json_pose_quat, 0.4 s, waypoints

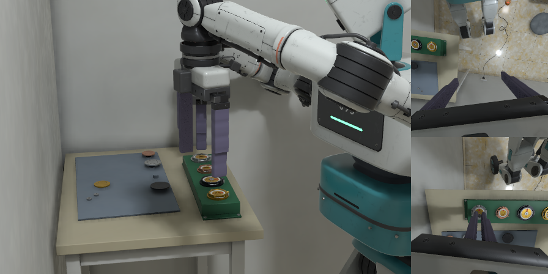R 239 -467 874, 0 0 -100, 39 92 0, 11. L 440 -16 1013, 0 0 -100, 0 100 0, 128. Base. Camera 902 1015 1414, -39 -87 -31, -91 42 -1
{"right": {"position": [0.239, -0.467, 0.874], "rotation": [0.001, 0.201, 0.980, -0.001], "gripper": 0.011}, "left": {"position": [0.440, -0.016, 1.013], "rotation": [0.000, -0.001, 1.000, 0.000], "gripper": 0.128}, "base": [0.000, 0.000, 0.000]}

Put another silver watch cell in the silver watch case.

{"right": {"position": [0.239, -0.466, 0.858], "rotation": [0.002, 0.204, 0.979, 0.001], "gripper": 0.008}, "base": [0.000, 0.000, 0.001]}
